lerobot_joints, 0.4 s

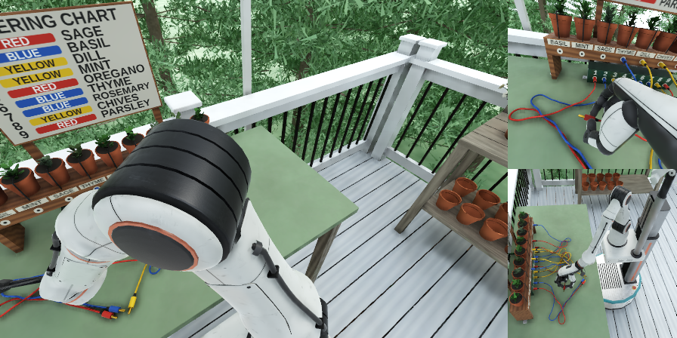R joints -46 15 128 -101 27 152, 513 382 47, 14 42 -90, 95 -30 1, 0, tips 25 51 154, 26 79 156, 9 64 90, -14 60 80, -31 59 73. Torso joints 471. Base. Head -33 44. Camera 10 114 721, 61 -39 -69, -54 -84 0
{"j1.pos": -46.2, "j2.pos": 14.7, "j3.pos": 127.7, "j4.pos": -101.4, "j5.pos": 26.8, "j6.pos": 152.4, "grip.pos": 0, "thumb_x.pos": 24.6, "thumb_y.pos": 51.1, "thumb_z.pos": 154.4, "index_x.pos": 26.3, "index_y.pos": 78.9, "index_z.pos": 156.5, "middle_x.pos": 9.1, "middle_y.pos": 63.7, "middle_z.pos": 90.4, "ring_x.pos": -14.2, "ring_y.pos": 60.1, "ring_z.pos": 80.4, "little_x.pos": -31.4, "little_y.pos": 59.1, "little_z.pos": 72.8, "t1.pos": 470.7, "forward.pos": 0.0, "left.pos": 0.0, "turn_left.pos": 0.0, "pan.pos": -32.7, "tilt.pos": 43.9}

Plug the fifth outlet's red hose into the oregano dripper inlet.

{"j1.pos": -51.1, "j2.pos": 5.3, "j3.pos": 134.0, "j4.pos": -88.8, "j5.pos": 43.9, "j6.pos": 144.6, "grip.pos": 0, "thumb_x.pos": 27.2, "thumb_y.pos": 70.3, "thumb_z.pos": 143.8, "index_x.pos": 29.5, "index_y.pos": 61.0, "index_z.pos": 145.9, "middle_x.pos": 9.2, "middle_y.pos": 64.2, "middle_z.pos": 89.4, "ring_x.pos": -14.4, "ring_y.pos": 61.5, "ring_z.pos": 79.9, "little_x.pos": -30.8, "little_y.pos": 59.0, "little_z.pos": 72.8, "t1.pos": 470.6, "forward.pos": 0.0, "left.pos": 0.0, "turn_left.pos": 0.0, "pan.pos": -32.7, "tilt.pos": 44.0}
